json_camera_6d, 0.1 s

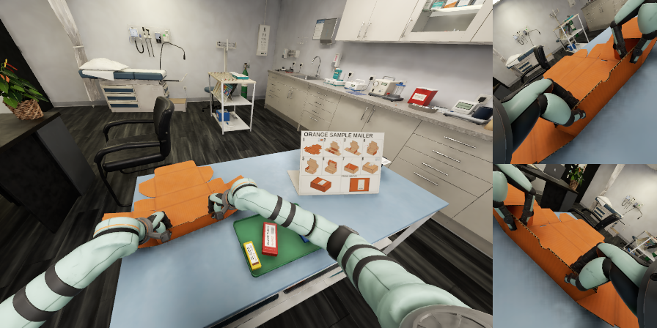R -122 180 590, -30 83 47, -61 -54 58, 0, tips 13 32 104, 18 41 105, 4 41 104. L -250 216 532, 18 72 67, 25 63 -74, 0, tips 14 -32 104, 18 -42 105, 4 -40 104. Base. Head -23 26. Camera 562, 7 -81 -58
{"right": {"position": [-0.122, 0.180, 0.590], "rotation": [-0.732, 0.113, -0.672, -0.612, -0.542, 0.576], "gripper": 0.000, "thumb": [0.013, 0.032, 0.104], "index": [0.018, 0.041, 0.105], "middle": [0.004, 0.041, 0.104]}, "left": {"position": [-0.250, 0.216, 0.532], "rotation": [0.951, -0.300, 0.072, 0.253, 0.628, -0.736], "gripper": 0.000, "thumb": [0.014, -0.032, 0.104], "index": [0.018, -0.042, 0.105], "middle": [0.004, -0.040, 0.104]}, "base": [0.000, 0.000, 0.000], "head": [-0.397, 0.462]}

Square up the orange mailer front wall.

{"right": {"position": [-0.139, 0.188, 0.583], "rotation": [-0.746, 0.095, -0.659, -0.592, -0.549, 0.590], "gripper": 0.000, "thumb": [0.015, 0.065, 0.084], "index": [0.015, 0.016, 0.089], "middle": [0.004, 0.034, 0.100]}, "left": {"position": [-0.270, 0.219, 0.527], "rotation": [0.958, -0.281, 0.058, 0.230, 0.628, -0.743], "gripper": 0.000, "thumb": [0.016, -0.068, 0.081], "index": [0.015, -0.017, 0.089], "middle": [0.004, -0.035, 0.101]}, "base": [0.000, 0.000, 0.000], "head": [-0.395, 0.462]}
